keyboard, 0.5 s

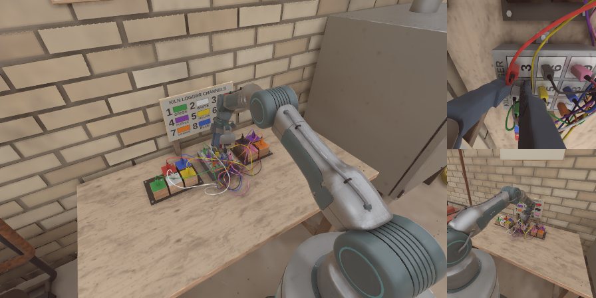R -61 684 824, -25 96 -10, 21 -5 -98, 18. Base. Camera 760, -2 64 77, 100 3 0

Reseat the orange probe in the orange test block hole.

> d6 r36 s2
